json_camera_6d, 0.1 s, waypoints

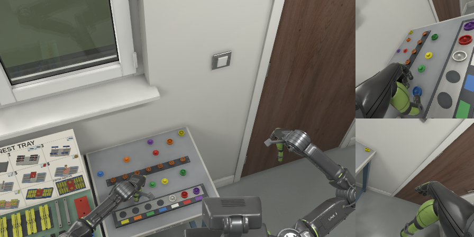R 410 121 1650, 0 62 78, -8 -78 62, 96, tips 15 -12 123, 21 106 124, 4 106 125, -13 107 122, -28 104 102. L -162 324 1757, 1 61 79, -27 77 -58, 26, tips 16 -19 106, 16 -76 108, 7 -44 74, -10 -40 66, -21 -39 60. Base. Camera 2406, 0 -62 -78
{"right": {"position": [0.410, 0.121, 1.650], "rotation": [-0.997, 0.059, -0.051, -0.078, -0.780, 0.621], "gripper": 0.096, "thumb": [0.015, -0.012, 0.123], "index": [0.021, 0.106, 0.124], "middle": [0.004, 0.106, 0.125], "ring": [-0.013, 0.107, 0.122], "little": [-0.028, 0.104, 0.102]}, "left": {"position": [-0.162, 0.324, 1.757], "rotation": [0.963, 0.209, -0.171, -0.270, 0.766, -0.584], "gripper": 0.026, "thumb": [0.016, -0.019, 0.106], "index": [0.016, -0.076, 0.108], "middle": [0.007, -0.044, 0.074], "ring": [-0.010, -0.040, 0.066], "little": [-0.021, -0.039, 0.060]}, "base": [0.000, 0.000, 0.000]}

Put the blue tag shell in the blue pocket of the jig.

{"right": {"position": [0.410, 0.121, 1.651], "rotation": [-0.997, 0.059, -0.051, -0.078, -0.780, 0.621], "gripper": 0.096, "thumb": [0.015, -0.012, 0.123], "index": [0.021, 0.106, 0.124], "middle": [0.004, 0.106, 0.125], "ring": [-0.013, 0.107, 0.122], "little": [-0.028, 0.104, 0.102]}, "left": {"position": [-0.174, 0.330, 1.767], "rotation": [0.909, 0.324, -0.261, -0.416, 0.727, -0.547], "gripper": 0.026, "thumb": [0.016, -0.019, 0.106], "index": [0.016, -0.076, 0.107], "middle": [0.007, -0.044, 0.074], "ring": [-0.010, -0.040, 0.066], "little": [-0.021, -0.039, 0.058]}, "base": [0.000, 0.000, 0.000]}
